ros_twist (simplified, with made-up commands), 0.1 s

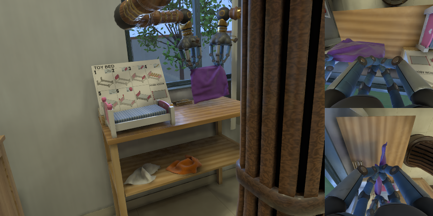R 714 -321 1028, 0 14 -99, -69 72 10, 3, tips 0 -10 179, 11 0 180, 0 13 180, -13 0 180. L 719 -141 1026, -1 -14 -99, -69 72 -9, 0, tips 0 11 178, 10 2 176, 2 -8 179, -9 -1 179. Base. Camera -446 514 1144, 90 -34 -26, -37 -92 -8

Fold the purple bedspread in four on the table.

right_twist: {linear: {x: 0.000, y: 0.000, z: 0.000}, angular: {x: 0.00, y: 0.00, z: 0.00}}
right_gripper: {position: 0.000}
right_thumb: {thumb_x: 0.000, thumb_y: 0.000, thumb_z: 0.000}
right_index: {index_x: 0.000, index_y: 0.000, index_z: 0.000}
right_middle: {middle_x: 0.000, middle_y: 0.000, middle_z: 0.000}
right_ring: {ring_x: 0.000, ring_y: 0.000, ring_z: 0.000}
left_twist: {linear: {x: 0.000, y: 0.000, z: 0.000}, angular: {x: 0.00, y: 0.00, z: 0.00}}
left_gripper: {position: 0.000}
left_thumb: {thumb_x: 0.000, thumb_y: 0.000, thumb_z: 0.000}
left_index: {index_x: 0.000, index_y: 0.000, index_z: 0.000}
left_middle: {middle_x: 0.000, middle_y: 0.000, middle_z: 0.000}
left_ring: {ring_x: 0.000, ring_y: 0.000, ring_z: 0.000}
cmd_vel: {linear: {x: 0.000, y: 0.000}, angular: {z: 0.00}}
